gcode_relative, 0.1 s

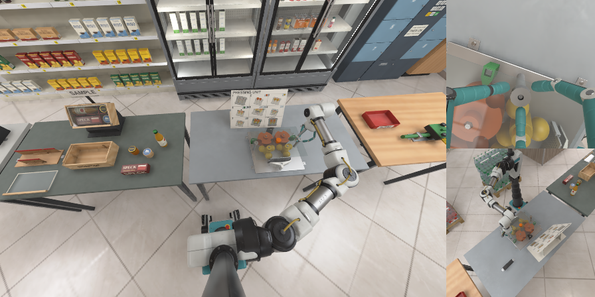R 566 -631 115, 0 0 -100, -98 21 0, 37, tips 0 -24 199, 22 12 199, -22 13 199. Base. Camera 67 -20 1013, 48 -6 -87, -12 -99 -1

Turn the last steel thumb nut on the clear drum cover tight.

G4 P0
